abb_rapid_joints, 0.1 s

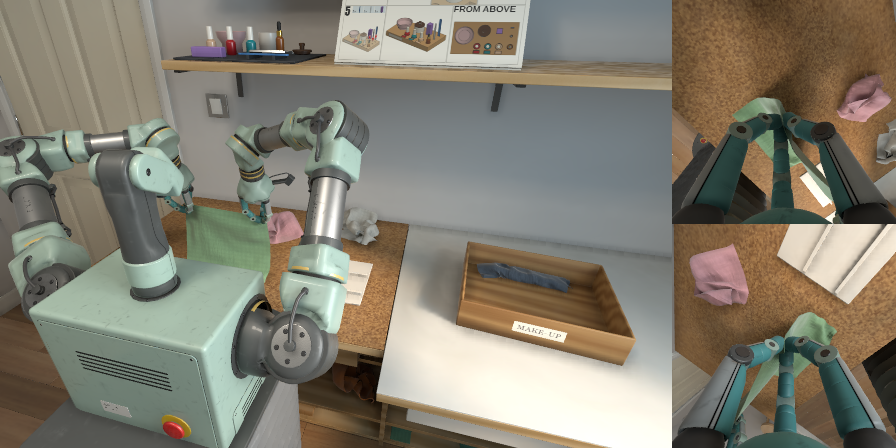R joints 135 2 -118 92 -79 71 58, 499 63 194, 31 7 -95, -95 2 -31, 0, tips 0 -7 147, 6 5 147, -5 6 148. L joints 132 52 -113 110 -113 102 22, 499 300 194, 31 9 -95, 95 -1 31, 0, tips 0 5 148, 5 -7 147, -6 -8 148. Torso joints 217. Base. Camera -332 -365 666, 85 22 -47, 25 -97 1
T_ROB_R: MoveAbsJ [135.4,1.7,-118.3,92.0,-79.4,71.3,57.5], vmax, fine, tool0;
T_ROB_R: g_MoveTo 0.0;
T_ROB_R: Set_thumb [0.0,-6.7,147.3];
T_ROB_R: Set_index [5.8,5.5,147.5];
T_ROB_R: Set_middle [-5.1,6.5,147.5];
T_ROB_L: MoveAbsJ [131.5,51.6,-113.3,110.1,-113.1,102.3,22.4], vmax, fine, tool0;
T_ROB_L: g_MoveTo 0.0;
T_ROB_L: Set_thumb [0.0,5.1,148.1];
T_ROB_L: Set_index [5.2,-7.1,147.0];
T_ROB_L: Set_middle [-5.8,-8.1,148.4];
Set_torso [217.5];
Set_base [0.0,0.0,0.0];

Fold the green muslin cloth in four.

T_ROB_R: MoveAbsJ [137.8,2.7,-116.7,88.6,-77.6,74.8,52.4], vmax, fine, tool0;
T_ROB_R: g_MoveTo 3.3;
T_ROB_R: Set_thumb [0.0,7.1,140.0];
T_ROB_R: Set_index [-9.3,-5.0,136.4];
T_ROB_R: Set_middle [10.0,-5.3,136.7];
T_ROB_L: MoveAbsJ [135.2,50.1,-112.6,105.7,-111.2,105.6,17.7], vmax, fine, tool0;
T_ROB_L: g_MoveTo 4.5;
T_ROB_L: Set_thumb [0.0,-9.6,140.3];
T_ROB_L: Set_index [-7.7,4.1,137.3];
T_ROB_L: Set_middle [10.6,6.0,137.0];
Set_base [0.0,-0.2,0.0];
